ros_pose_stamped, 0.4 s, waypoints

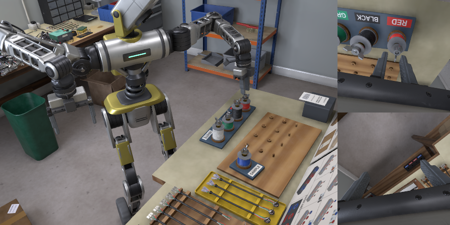R 352 -305 291, 0 0 -100, 0 100 0, 110. L 209 472 125, 13 5 -99, -41 91 0, 27. Base. Camera 1229 -304 868, -77 29 -56, 39 92 -7
right_pose: {position: {x: 0.3516, y: -0.3052, z: 0.2912}, orientation: {x: 0.000, y: 1.000, z: 0.000, w: 0.000}}
right_gripper: {position: 0.1100}
left_pose: {position: {x: 0.2087, y: 0.4719, z: 0.1253}, orientation: {x: -0.208, y: 0.976, z: 0.012, w: 0.069}}
left_gripper: {position: 0.0268}
base: {forward: 0.0000, left: 0.0000, turn_left: 0.000}

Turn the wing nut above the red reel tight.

right_pose: {position: {x: 0.3522, y: -0.3050, z: 0.2911}, orientation: {x: 0.000, y: 1.000, z: 0.000, w: 0.000}}
left_pose: {position: {x: 0.2171, y: 0.4557, z: 0.1208}, orientation: {x: -0.208, y: 0.978, z: 0.000, w: -0.001}}
base: {forward: 0.0001, left: 0.0000, turn_left: 0.000}
